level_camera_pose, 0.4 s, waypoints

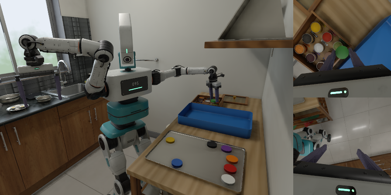R -486 255 757, 0 100 0, -79 0 -61, 128. L 558 506 1384, 16 99 5, 33 -1 -94, 55. Base. Camera 614, -1 32 95, 100 3 0
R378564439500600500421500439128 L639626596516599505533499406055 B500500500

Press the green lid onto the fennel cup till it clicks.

L643626602517598505534499406047
